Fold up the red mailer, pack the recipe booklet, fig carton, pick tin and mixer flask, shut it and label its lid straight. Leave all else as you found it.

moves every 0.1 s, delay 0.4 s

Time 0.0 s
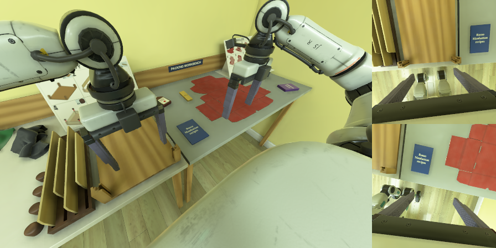C544 R551574345500600500580500561128e612536313 L471577299500600500580500561128e415515250 E463544

hold
R500497500e500497500 L500497500
R500490500e500490500 L500490500e500490500
R500482500e500483500 L500482500e500483500
R500478500e499480501 L500478500e500479500
R500477500e499480501 L500477500e500478500
R500479500e500479500 L500479500e500479500
R500485500e502480498 L500485500e500483500
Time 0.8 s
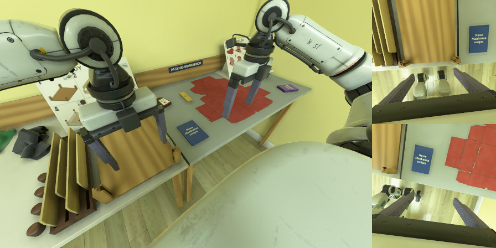C544 R551573345500600500580500561128e612536314 L471577299500600500580500561128e415515250 E463544

Re502488498
hold
hold
hold
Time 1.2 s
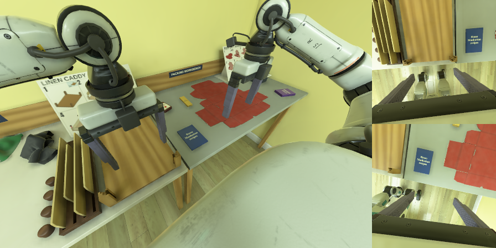C544 R551573345500600500580500561128e612536314 L471577299500600500580500561128e415515250 E463544

hold
R492499498 L493498496
R484499496e488510515 L485497493
R480498495e486505514 L481497492e491499493
R481498495e487501514 L482498491
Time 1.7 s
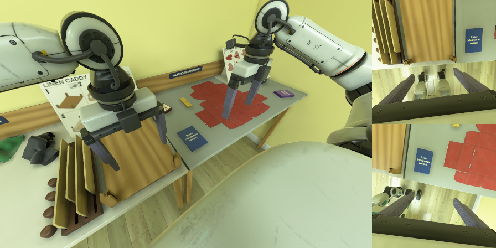C544 R551574345500600500580500561128e612536313 L471577299500600500580500561128e415515250 E463544

R481497495e486498513 L482497490e491501493
R470498492e479497518 L472496487e479501480
R458497490e468497525 L461495482e471502470
R452496488e462496526 L455494479e471501466
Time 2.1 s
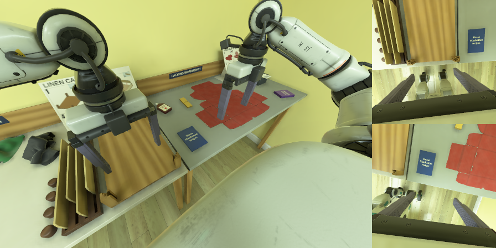C544 R544573343500600500580500561128e606539319 L465576296500600500580500561128e409515245 E463544

R452496487e461491523 L455494479e486500481
R453497487e462484519 L456493479e476503464
R453497488e463478515 L455493478e477504460
R452496488e462475511 L455493478e481504462
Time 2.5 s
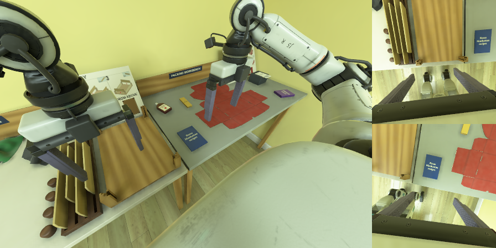C544 R529572339500600500580500561128e593537329 L451574289500600501580499561128e398516233 E463544

R453496488e461473508 L456494479e486504466
R454496488e459479506 L456494480
R455496488e458486504 L458494480
R471498492 L473496487
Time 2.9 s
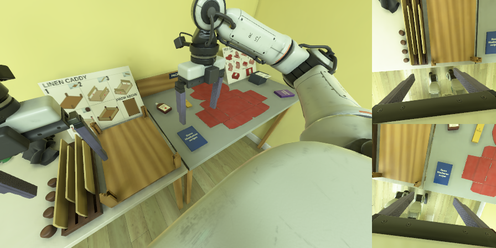C544 R508570334501600500580499560128e576528336 L431571280501600501580499561128e388518217 E463544

R490499498 L490498496
hold
hold
E501500
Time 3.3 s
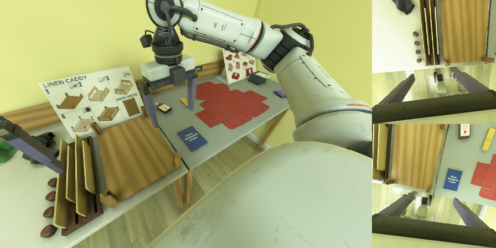C544 R488569328501600500580499561128e559521338 L413569271501600501580499561128e384520203 E463544

E516502
E545505
E578508
E603511
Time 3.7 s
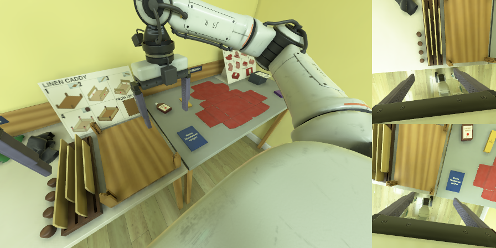C544 R487569328500600500580500560128e559521338 L412568271500600500580500561128e384520203 E463544

E610511
E599510
E569507
hold
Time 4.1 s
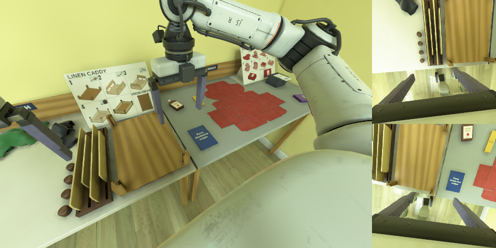C546 R509568329500600500591500542128e581521324 L423568289500600500591500542128e381519230 E475545

hold
hold
hold
hold
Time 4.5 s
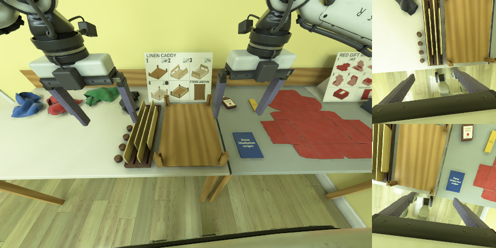C548 R547567320500600500600500504128e611520286 L452567316500600500600500504128e390518278 E498548

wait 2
B500500498
B500500494
B500500488
B500500481
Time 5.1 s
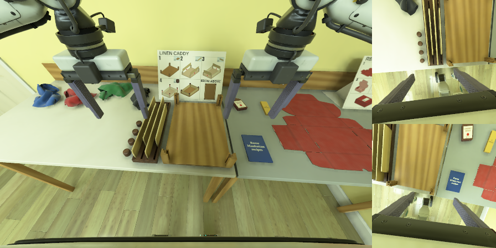C548 R550567318500600500600500500128e613520283 L455567318500600500600500501128e392518281 E500548

B500500474
B500500469
L501500500 B500500463
B500500457
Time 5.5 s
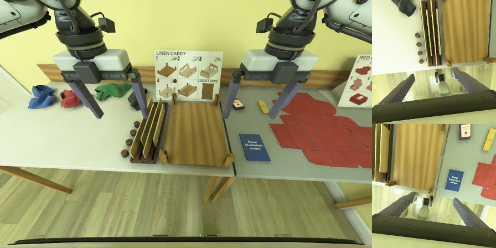C548 R550567318500600500600500500128e613520283 L455567318500600500600500501128e392518281 E500548

R501500499 B500500452
B500500448
B500500443
B500500438
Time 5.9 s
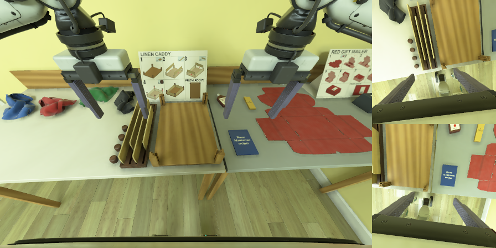C548 R550567318500600500600500500128e613520283 L455567318500600500600500501128e392518281 E500548

B500500434
L501500500 B500500430
B500500427
B500500424
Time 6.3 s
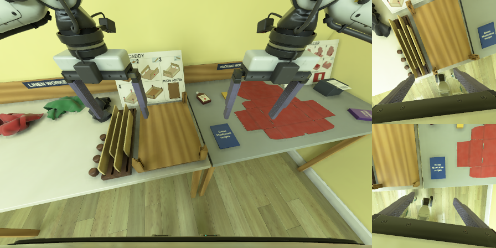C548 R550567318500600500600500500128e613520283 L455567318500600500600500501128e392518281 E500548

B500500422
B500500420
B500500419
R501500500 B500500418
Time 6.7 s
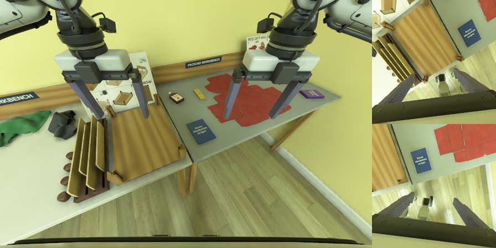C548 R550567318500600500600500500128e613520282 L455567318500600500600500501128e392518281 E500548

B500500417
B500500417
B500500418
B500500419
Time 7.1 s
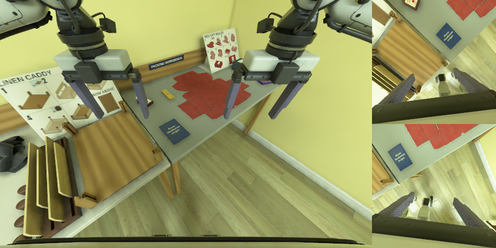C548 R550567318500600500600500500128e613520282 L455567318500600500600500501128e392518281 E500548

B500500420
B500500422
B500500424
B500500427
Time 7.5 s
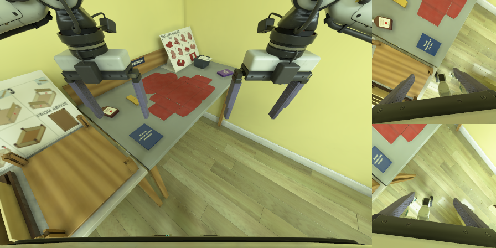C548 R550567318500600500600500500128e613520282 L455567318500600500600500501128e392518281 E500548

B500500431
B500500434
R499500500 B500500438
B500500442
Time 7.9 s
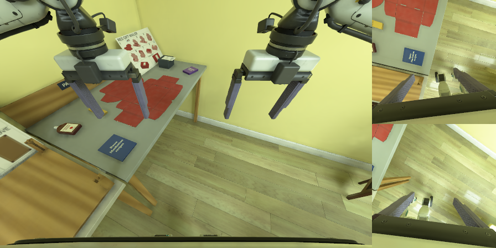C548 R550567318500600500600500500128e613520282 L455567318500600500600500501128e392518281 E500548

B500500447
B500500452
L499500500 B500500458
B500500463
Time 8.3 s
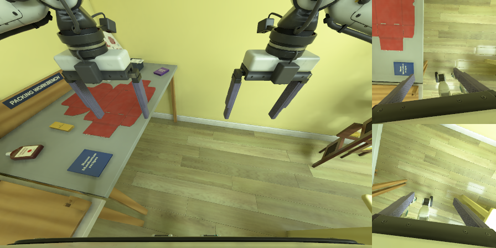C548 R550567318500600500600500500128e613520283 L455567318500600500600500501128e392518281 E500548

B500500469
R499500500 B500500475
B500500481
B500500487
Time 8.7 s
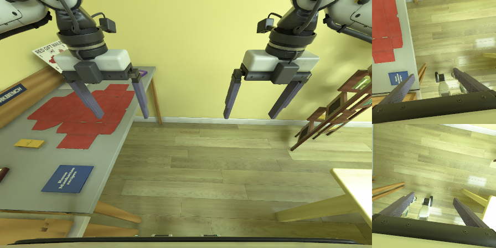C548 R550567318500600500600500500128e613520283 L455567318500600500600500501128e392518281 E500548

L499500499 B500500493
B502500498
B506500500
B513500500
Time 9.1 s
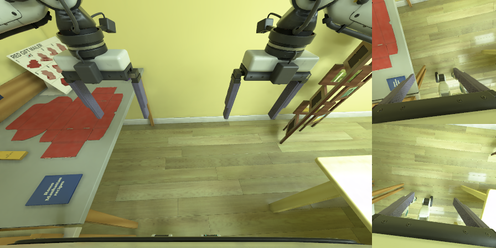C548 R550567318500600500600500500128e613520283 L455567318500600500600500501128e392518281 E500548

B520500500
B527500500
B534500500
B540500500
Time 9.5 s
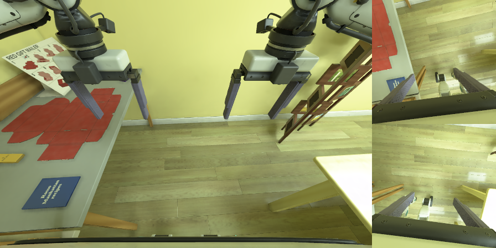C548 R550567318500600501600500500128e613520283 L455567318500600500600500501128e392518281 E500548

B545500500
B550500500
B555500499
B559500499
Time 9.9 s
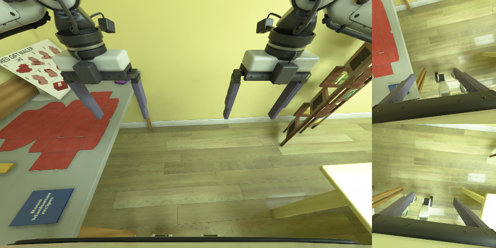C548 R550567318500600501600500500128e613520283 L455567318500600500600500501128e392518281 E500548

B562500500
B565500500
B568500500
B570500500
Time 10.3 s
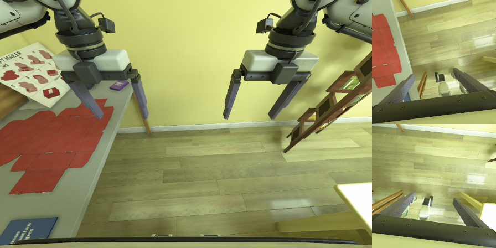C548 R550567318500600500600500500128e613520283 L455567318500600500600500501128e392518281 E500548

B570500500
B570500500
B570500500
B570500499
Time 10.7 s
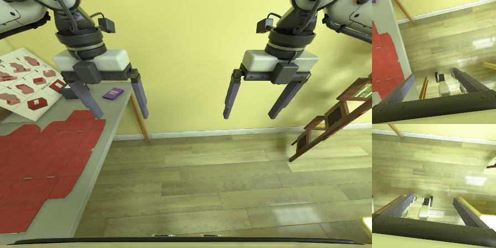C548 R550567318500600500600500500128e613520283 L455567318500600500600500501128e392518281 E500548

B568500499
B565500500
B561500500
B558500500
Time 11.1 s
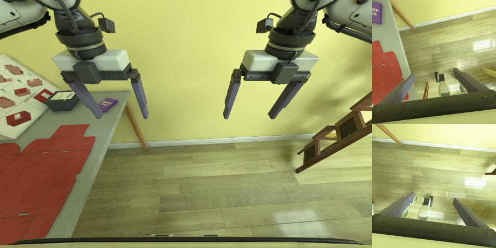C548 R550567318500600500600500500128e613520283 L455567318500600500600500501128e392518281 E500548

R500500500 B554500500
B549500500
B544500500
B538500500
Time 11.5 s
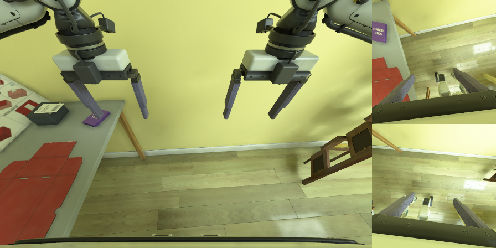C548 R550567318500600500600500500128e613520283 L455567318500600500600500501128e392518281 E500548

B532500500
B526500500
B519500500
B512500500
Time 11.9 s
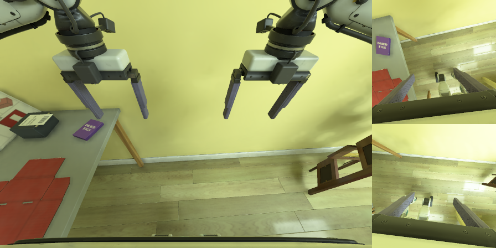C548 R550567318500600500600500500128e613520283 L455567318500600500600500501128e392518281 E500548

hold
B501500502
B501500508
B503500515
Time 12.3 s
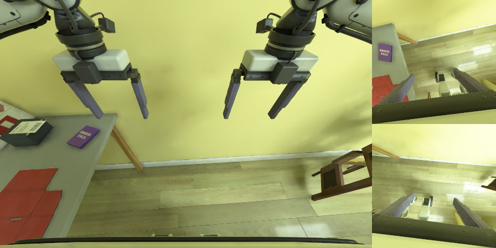C548 R550567318500600500600500500128e613520283 L455567318500600500600500501128e392518281 E500548

B504500522
R499500500 B506500528
R499500500 L499500500 B507500534
B507500540
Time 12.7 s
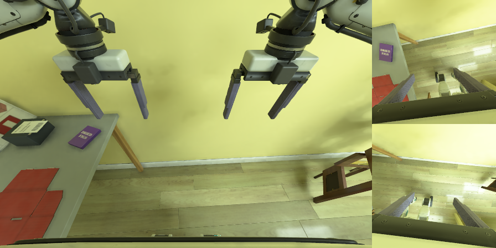C548 R550567318500600500600500500128e613520283 L455567318500600500600500501128e392518281 E500548

B508500546
B509501552
R499500500 B510501557
L499500500 B511501562
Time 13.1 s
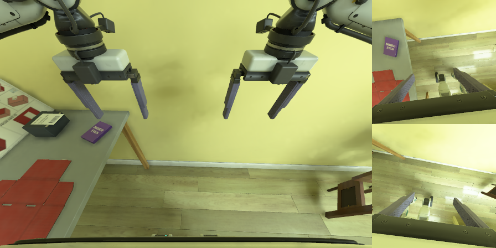C548 R550567318500600500600500500128e613520283 L455567318500600500600500501128e391518281 E500548

B512500566
B512500570
B513501573
B513501576
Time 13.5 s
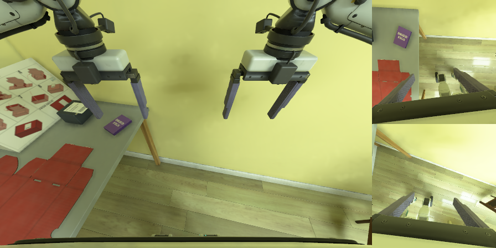C548 R549567318500600500600500500128e613520283 L455567318500600500600500501128e391518281 E500548

B514501578
B514501580
B514501582
B515501583
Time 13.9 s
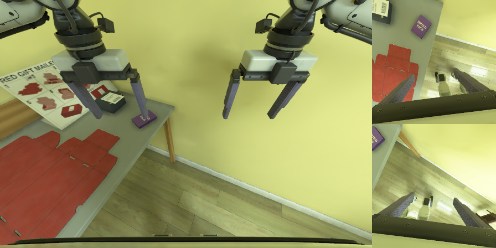C548 R549567318500600500600500500128e613520283 L454567318500600500600500501128e391518281 E500548

L499500499 B515501582
B514501582
B514501581
B514501580
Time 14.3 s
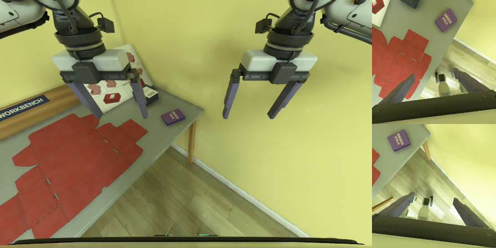C548 R549567318500600500600500500128e613520283 L454567318500600500600500501128e391518281 E500548

B514501578
B513501575
B513501572
B512501569
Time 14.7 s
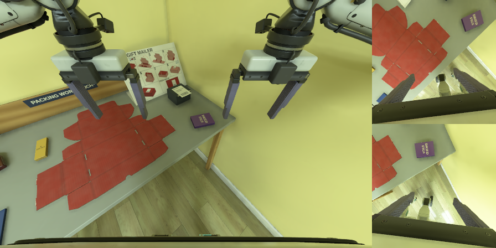C548 R549567318500600500600500500128e613520283 L454567317500600500600500501128e391518281 E500548

B511501565
B511501560
L501500500 B510500555
B509500550
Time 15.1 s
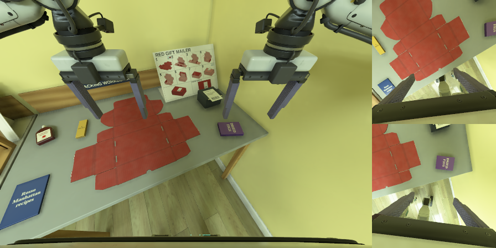C548 R549567318500600500600500500128e613520283 L454567317500600500600500501128e391518281 E500548

B508500545
B507501539
B506500533
R501500500 B504500526
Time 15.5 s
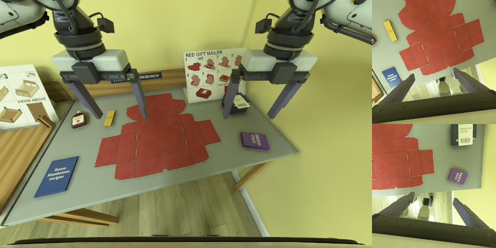C548 R549567318500600500600500500128e613520283 L455567318500600500600500501128e391518281 E500548

B503500520
L501499500 B502500513
B501500507
R501500500
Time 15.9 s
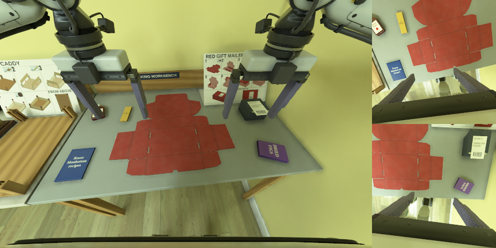C548 R550567318500600500600500500128e613520283 L455567318500600500600500501128e392518281 E500548

hold
hold
hold
B501500502
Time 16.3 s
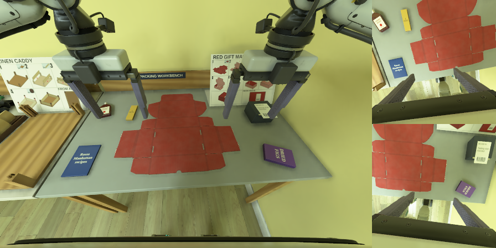C548 R550567318500600500600500500128e613520283 L455567318500600500600500501128e392518281 E500548

B508500510
B517500521
B520500526
R499501502 B513500517
hold
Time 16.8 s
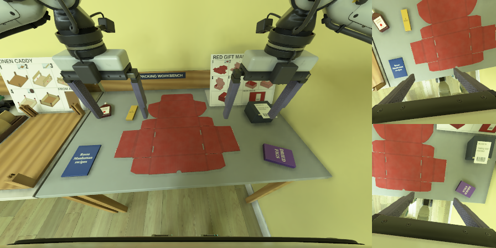C548 R550567318500600500600500500128e612520285 L455567318500600500600500501128e391518281 E500548

hold
hold
hold
hold
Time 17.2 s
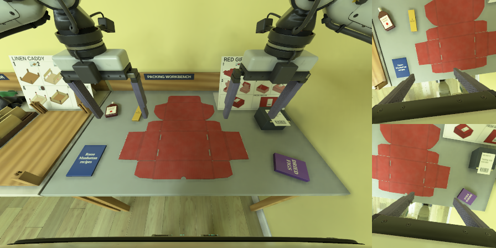C548 R550567318500600500600500500128e613520282 L455567318500600500600500501128e392518280 E500548

hold
hold
hold
R501516515500500500460 L497516515500500500460
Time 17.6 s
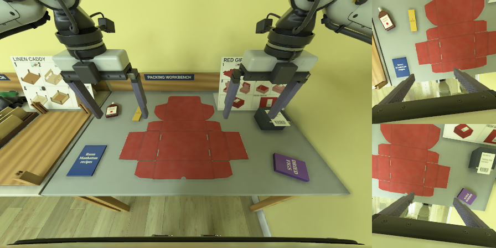C548 R550567318500600500600500500128e613520283 L455567318500600500600500501128e392518281 E500548

R503532529500500500460 L494532530500500500460
R504539536500500500460 L493539535500500500460
R504538535500500500500 L493538535
R504537533501500500460 L493537534
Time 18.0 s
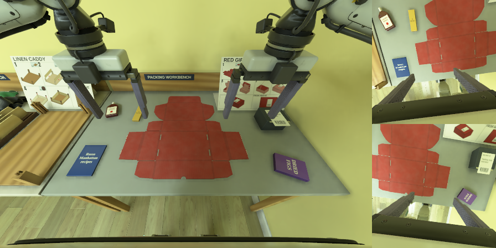C548 R550568319500600501600500500128e612521284 L455568319500600500600500500128e392520282 E500548

R503537534501500500460 L493537535501500500460
R504538535501500500460 L493538535501500500460
R504538536501500500460 L493538535501500500460
R503537535501500500460 L493537535501500500460
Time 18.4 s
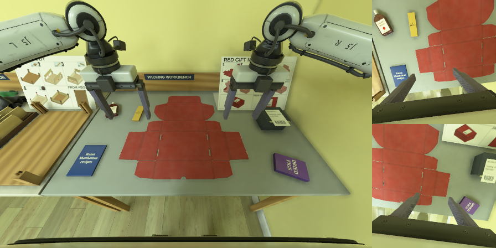C548 R551585334500600499600500500088e608529288 L451584334500600499600500501101e395528286 E500548

R503537534501500500460 L493537535501500500460
R503538534501500500460 L493538534501500500460
R503538531501500500462 L493538531501500500464
R502537522 L496538522
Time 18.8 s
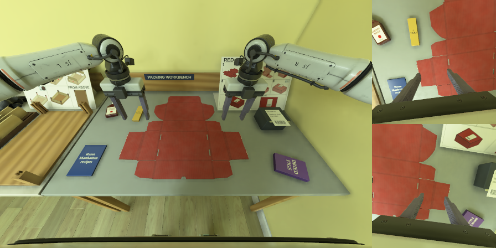C548 R553601349500600499600500500048e601537294 L448601349500600499600500501065e402535292 E500548

R501534511 L498534512
R500521504 L500520505
L501506501
R500499501
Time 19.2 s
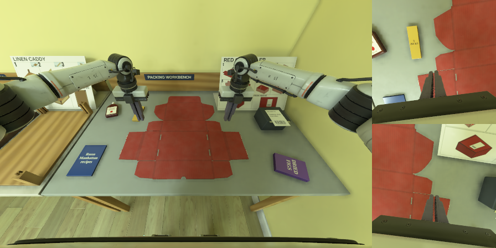C548 R555618363500600499600500500000e589545298 L445618363500600499600500501000e413544296 E500548

hold
R500501500 L500502500
R500509500 L500510500
R500518499 L500518499
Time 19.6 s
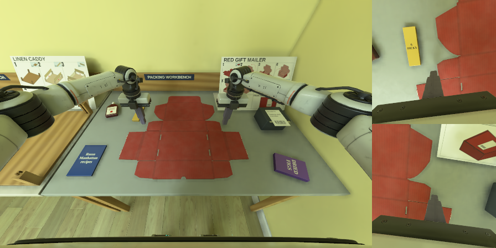C548 R555626365500600500600500500000e588547299 L445626365500600500600500500000e414546297 E500548

R500519499 L500518499
R500513500 L500513500
R499506500 L500506500
hold
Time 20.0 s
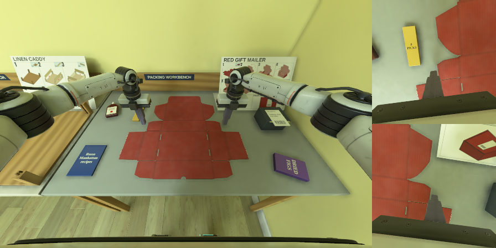C548 R555628365500600500600500500000e587549299 L445628364500600500600500501000e415548297 E500548

hold
R499502500 L500501500
R499500500 L501499500500500501500
R496500500 L504500500
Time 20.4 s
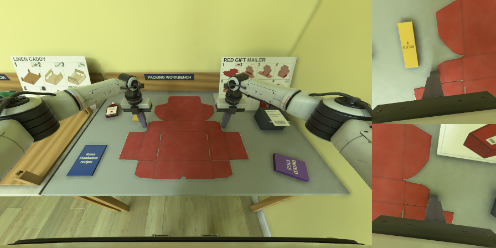C548 R555632365500600500600500500000e586551299 L445633364500600500600500501000e415550297 E500548

R493501500 L507500501
R494500500501500500500
R496499500 L502498500
R496492500 L504491500
R494484500 L506484500
